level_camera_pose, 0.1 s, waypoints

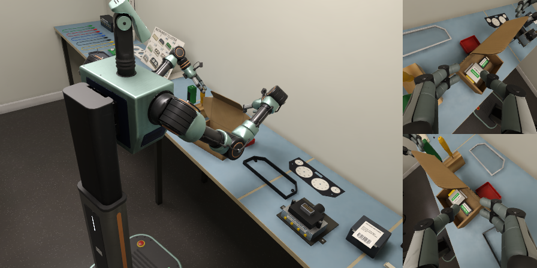R 295 838 1384, -31 74 60, 95 29 14, 36, tips 0 -27 146, 12 26 147, -12 26 147. L 59 838 1595, 63 74 -25, -4 -29 -96, 36, tips 0 27 146, 12 -26 147, -12 -26 147. Base. Camera 1924, 4 58 81, 100 -6 0
R574709596469574560595529514036t500500500i500500500m500500500 L515709649563574475496471404036t500500500i500500500m500500500 B500500500

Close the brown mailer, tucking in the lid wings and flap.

R577714602474580553596518520030t500503500i500497500m500498500 L521714653555581479490481402030t500497500i500502500m500503500
